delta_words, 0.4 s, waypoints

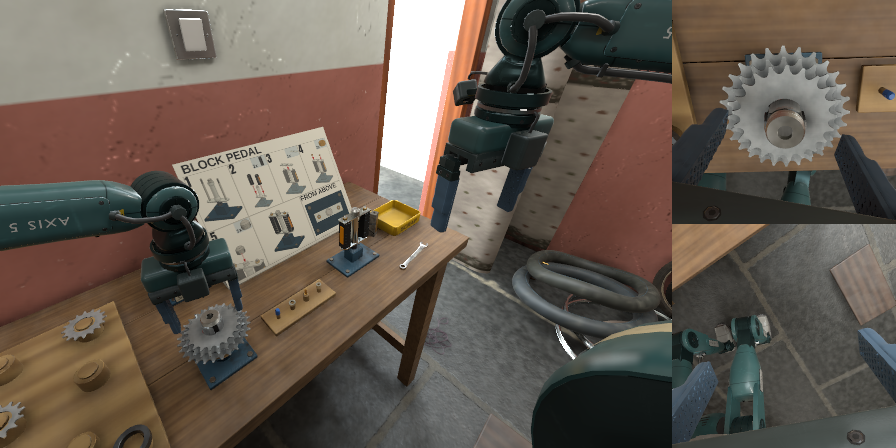R 187 204 332, 0 100 0, 91 0 41, 110. L -208 383 308, 0 100 0, 89 0 46, 84. Base. Camera 508, 0 56 83, 100 0 0

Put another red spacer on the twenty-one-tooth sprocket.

R right 0 L left 40 up 30 near 40 cw 1 close 26 B500500500
